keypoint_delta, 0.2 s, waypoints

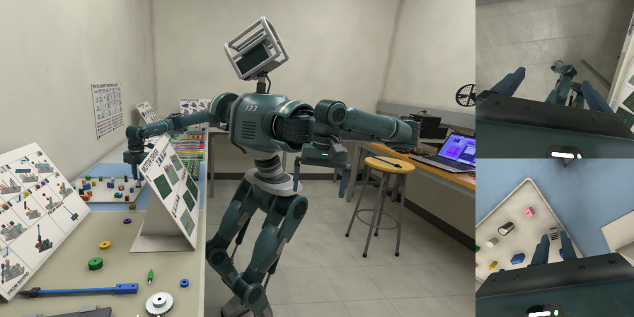R -434 449 1110, 1 100 1, 97 0 -26, 23. L 232 276 650, -1 100 0, -97 -1 23, 110. Base. Camera 500, 1 29 96, 100 -5 0

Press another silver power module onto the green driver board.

R498503495501501501501501500 L500500500 B500500500
